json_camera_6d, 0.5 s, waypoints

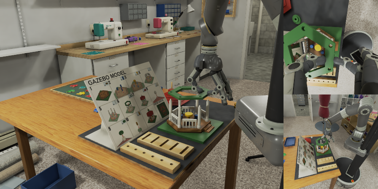R 271 -4 1032, 1 94 35, 78 21 -58, 20, tips 0 -26 159, 30 96 176, 0 18 160, -30 95 176. Base. Camera 527, -4 -94 -33
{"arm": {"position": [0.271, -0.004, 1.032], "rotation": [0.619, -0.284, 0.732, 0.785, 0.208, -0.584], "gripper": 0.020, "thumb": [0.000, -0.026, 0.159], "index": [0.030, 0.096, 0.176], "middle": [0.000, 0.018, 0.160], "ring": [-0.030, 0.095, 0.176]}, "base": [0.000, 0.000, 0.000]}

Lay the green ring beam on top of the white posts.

{"arm": {"position": [0.268, 0.010, 1.031], "rotation": [0.618, -0.280, 0.734, 0.786, 0.213, -0.580], "gripper": 0.005, "thumb": [0.000, -0.014, 0.152], "index": [0.030, 0.096, 0.176], "middle": [0.000, 0.003, 0.152], "ring": [-0.030, 0.095, 0.176]}, "base": [0.000, 0.000, 0.000]}
